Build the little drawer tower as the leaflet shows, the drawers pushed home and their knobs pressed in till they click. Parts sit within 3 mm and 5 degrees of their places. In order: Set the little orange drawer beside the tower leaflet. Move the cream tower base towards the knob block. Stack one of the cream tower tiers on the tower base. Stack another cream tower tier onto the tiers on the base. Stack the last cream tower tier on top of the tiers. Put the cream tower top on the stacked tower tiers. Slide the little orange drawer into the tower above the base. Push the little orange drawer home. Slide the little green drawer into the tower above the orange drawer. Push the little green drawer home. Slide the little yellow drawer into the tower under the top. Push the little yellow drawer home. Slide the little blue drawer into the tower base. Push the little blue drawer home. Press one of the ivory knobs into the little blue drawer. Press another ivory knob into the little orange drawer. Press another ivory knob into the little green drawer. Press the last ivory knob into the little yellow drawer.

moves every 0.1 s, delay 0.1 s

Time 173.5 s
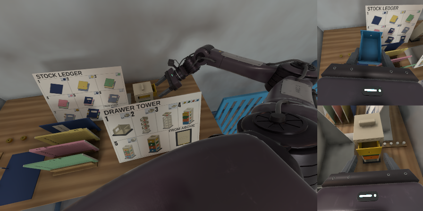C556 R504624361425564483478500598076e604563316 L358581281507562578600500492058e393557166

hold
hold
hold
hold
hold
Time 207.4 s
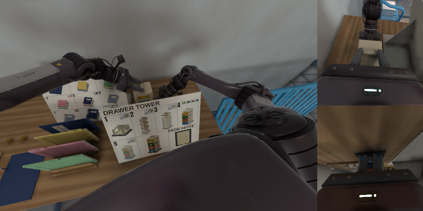C556 R498656360435575485522500402014e590586316 L484611357575564516522500402043e408543272

R497500499
R501500499
R504500500
R506500501
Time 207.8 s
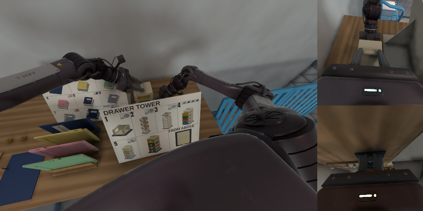C556 R499656360435574485522500402014e591586315 L485611357575564516522500402043e408543272

hold
R502499499
L499504498
hold
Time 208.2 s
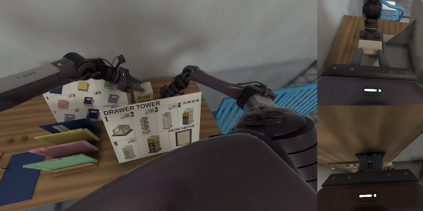C556 R501656360435574486522500402014e592585315 L485611357575564516522500402043e408543272

hold
R496499498
R493499498500500500514
R494499498
hold
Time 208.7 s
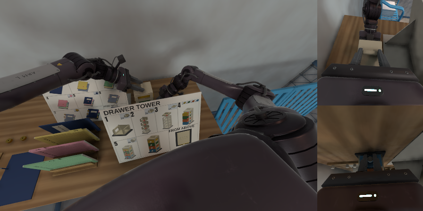C556 R499656360435574485522500402014e592586315 L485611357575564516522500402043e408543272

hold
hold
hold
R509497501
R517493503500499500500
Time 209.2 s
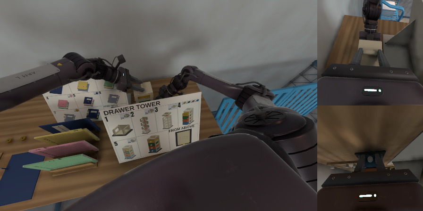C556 R499656360435574486522500402028e591586315 L485611357575564516522500402043e408543272

R518489506503496501500
R514486508507493502500
R505482510513487503500
R496478513518480504500
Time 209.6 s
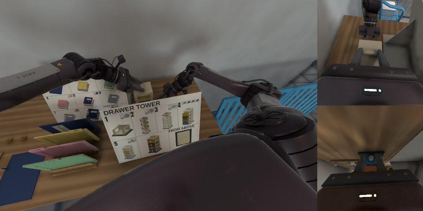C556 R506652363434574486527505404028e595582315 L485611357575564516522500402043e408543272

R491475516522475504500
R489473518525473505500
R488473518526472506500
R488476518526473506500
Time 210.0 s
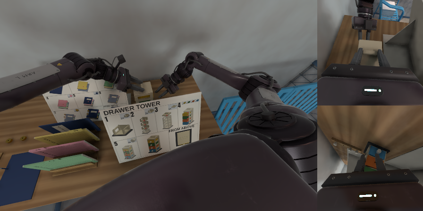C556 R503642370434574486556536426028e592577320 L485611357575564516522500402043e408543272

R485482518528473505500
R482490518529474505500
R480495519529475505500
R478498519530476505500
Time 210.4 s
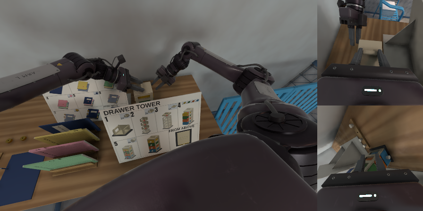C556 R497634379433574490574563475028e586574325 L485611356575564516522500402043e408543272

R478499519531476505500
R478499519531475504500
R478499519531476502500
R478499519531477501500
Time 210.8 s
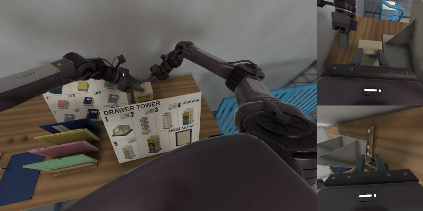C556 R489634387431572497569567526028e579573329 L485611356575564516522500402043e408543272

R479500518531478500500
R479501516529479500500
R479506513527481500500
R480513510525485499500
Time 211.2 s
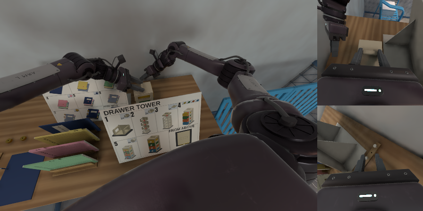C556 R478634396430571507547540578028e572571332 L485611356575564516522500402043e408543272

R480520507523488499500
R481523504520490499500
R485519502515494499500
R490512500510497499500
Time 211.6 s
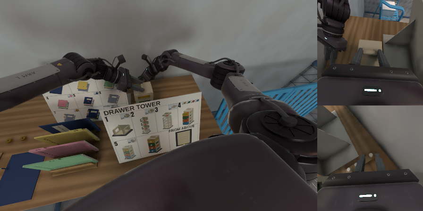C556 R469642400428568516530509595028e566574332 L485611356575564516522500402043e409543272

R496506499505498499500
hold
hold
hold
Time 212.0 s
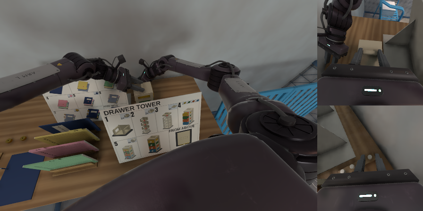C556 R467646401429567520526499597028e564575332 L485611356575564516522500402043e409543272

Re495497502
R499499499e494493504
Re495489505
Re495488505
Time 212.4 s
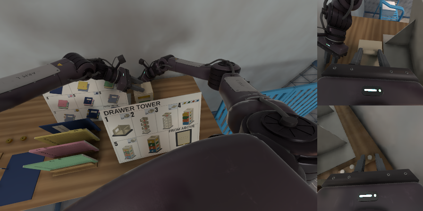C556 R466646401429567520526500597028e564574333 L485611356575564516522500402043e409543272

Re495489504
Re495491503
hold
hold
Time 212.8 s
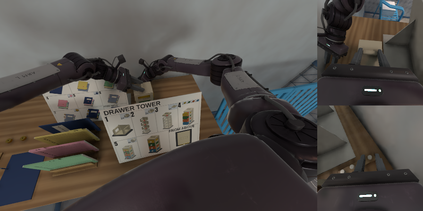C556 R467646401429567520526499596028e564568334 L485611356575564516522500402043e409543272

hold
R496508499
R492516499
R490519499499501501500
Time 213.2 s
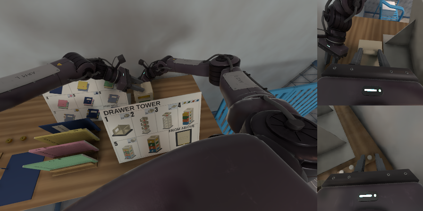C556 R465648401429567520526500597028e563569334 L485611356575564516522500402043e408543272

R490517500
R493514499
R495508500
R498504500
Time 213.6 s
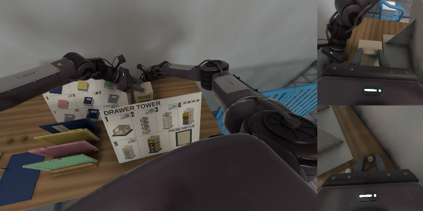C556 R462655401428567520527501596028e556574334 L485611356575564516522500402043e409543272

hold
hold
R500499498500500500472
hold
R500499499
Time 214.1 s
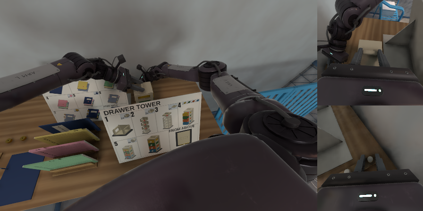C556 R461656401428567520527501596028e555574333 L485611356575564516522500402043e409543272

hold
hold
hold
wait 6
R500492498
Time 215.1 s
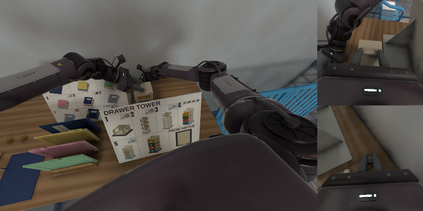C556 R461656401428567520527501596014e554574333 L485611356575564516522500402043e409543272

R501485498
R503479500500501500500
R506477501499502500500
R517483504495506500500
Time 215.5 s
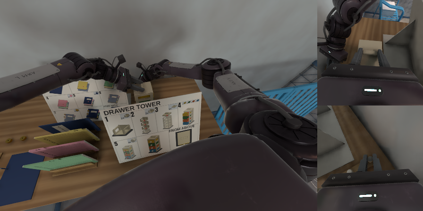C556 R462651401428567520528501596014e558572334 L485611356575564516522500402043e409543272

R530493507492511501500
R541499510489515501500
R549501511486517502500
R552500510484519502500
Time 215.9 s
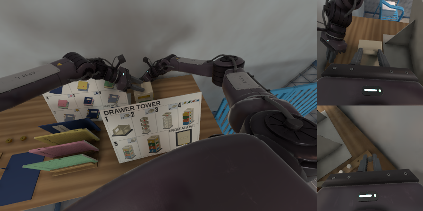C556 R474647405431568524542512590014e567569333 L485611356575564516522500402043e409543272

R553500508483521503500
R552499504482523504500
R552498499480524504500
R546496495479524505500
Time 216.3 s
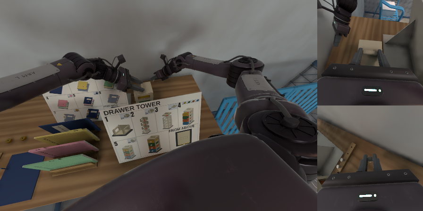C556 R495647408435571526564532570014e581569329 L485611356575564516522500402043e408543272

R539495491478524506500
R529494485475525506500
R521493480473526507500
R514493476472527507500e513494493
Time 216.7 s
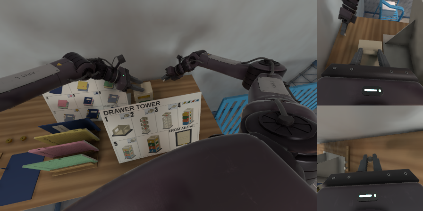C556 R515645405439575525579557521014e592567324 L485611356575564516522500402043e408543272

R508494472471526507500
R500493469470525507500
R494494466469525507500
R488494463468524505500
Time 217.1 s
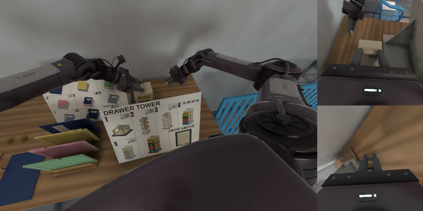C556 R519643393439577516569562463014e598565320 L485612356575564516522500402043e408543272

R483494459467523504500
R480494457467522502500
R480495456468521501500
R481495460472518500500
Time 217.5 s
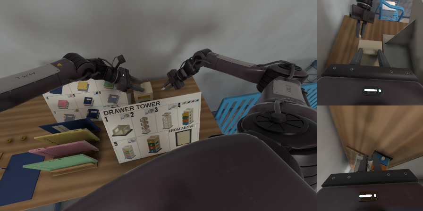C556 R512640376437577501544536418014e600566318 L485612357575564516522500402043e408543272

R484495467477514500500
R488497477483509500500
R492498485489506500500
R496499492
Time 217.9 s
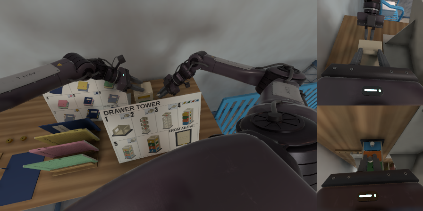C556 R505639363435575487523504403014e600568317 L485612357575564516522500402043e408543272

R499499497499501500500
hold
hold
R498504499
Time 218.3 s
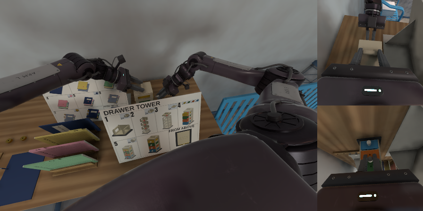C556 R504639361435575486520499402014e600568317 L485612357575564516522500402043e408543272

R497510499500499500500
R496515499
R496515499
R495511498
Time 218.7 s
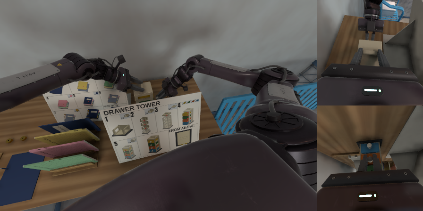C556 R503643361435574485521499402014e598570318 L485612357575564516522500402043e408543272

R495506498
hold
hold
R499499499
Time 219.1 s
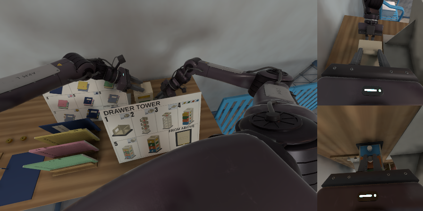C556 R501646361435575485521499402014e597572319 L485612357575564516522500402043e408543272

hold
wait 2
R498499499
R496499499
R495499498
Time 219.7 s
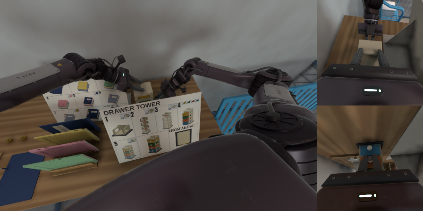C556 R501646361435575485521499402014e597572319 L485612357575564516522500402043e408543272

R495499498
hold
hold
hold
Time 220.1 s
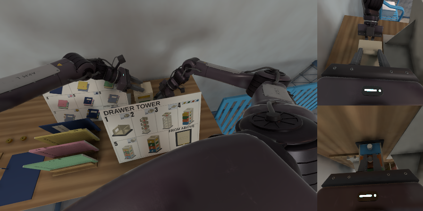C556 R499646360435575485521499402014e596572319 L485612357575564516522500402043e408543272

hold
hold
R500500499
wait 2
R497500498
R495500498
R494500498
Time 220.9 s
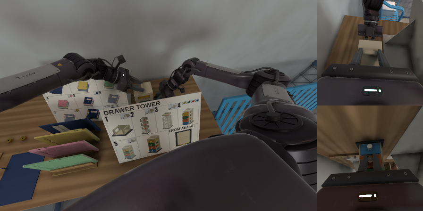C556 R499646360435574485521499402014e595572319 L485612357575564516522500402043e408543272

R493499498
hold
R494500498
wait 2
R497500499
R501500500
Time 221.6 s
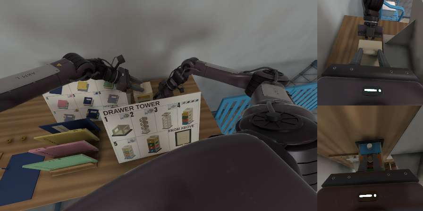C556 R498646360435575485521499402014e594573320 L484612357575564517522500402043e408543272

R504500501
R506500501
R505500501
hold
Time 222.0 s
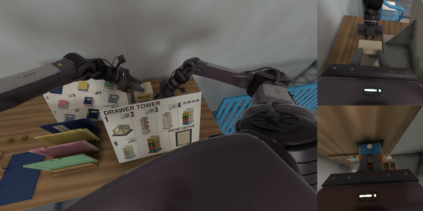C556 R500646361435574485522499402014e596572319 L485612357575564517522500402043e408543272

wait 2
R497500499
R494500498500500500514
R494500498
hold
